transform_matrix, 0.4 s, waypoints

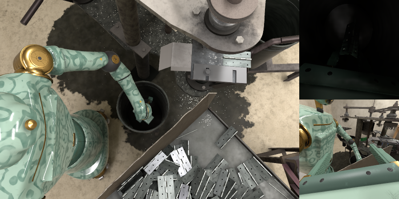R 352 -275 1057, -10 99 -7, 95 11 28, 110. L 459 133 472, -2 2 -100, 76 -65 -3, 46. Camera 505 -49 1743, -1 22 -98, 100 -3 -1
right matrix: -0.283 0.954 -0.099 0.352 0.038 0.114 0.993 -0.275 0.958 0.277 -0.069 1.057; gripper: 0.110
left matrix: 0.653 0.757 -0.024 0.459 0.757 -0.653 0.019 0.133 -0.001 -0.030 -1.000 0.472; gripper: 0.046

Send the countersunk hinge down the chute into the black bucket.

right matrix: -0.291 0.952 -0.099 0.350 0.030 0.112 0.993 -0.275 0.956 0.286 -0.061 1.036
left matrix: 0.653 0.757 -0.011 0.462 0.757 -0.653 0.018 0.133 0.007 -0.021 -1.000 0.453; gripper: 0.040
